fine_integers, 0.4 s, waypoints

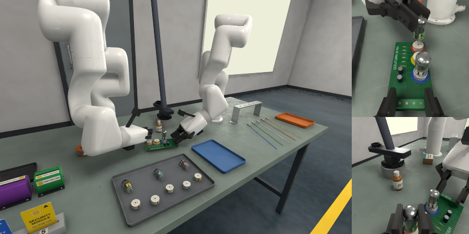R 196 -185 82, -51 82 -26, 85 52 -2, 21. L 229 -42 40, -17 -80 -57, -98 20 0, 39. Camera 834 -407 433, -80 47 -38, 49 87 4
19597,-18469,8230,-9384,-16482,-6932,2069,22887,-4161,3973,14435,-17744,7542,3908

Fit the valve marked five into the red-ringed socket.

19651,-18402,7887,-9355,-16497,-6951,0,22899,-4155,3984,14448,-17740,7538,2974
